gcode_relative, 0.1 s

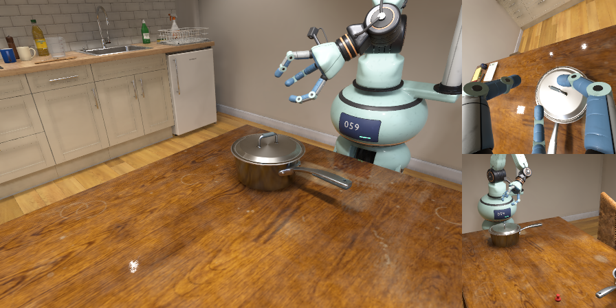R 425 -63 289, 44 -70 -56, -60 23 -77, 66, tips 0 -41 143, 36 21 143, -36 21 143. Camera 1076 390 480, -62 -64 -45, -71 70 -3

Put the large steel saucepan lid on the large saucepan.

M2
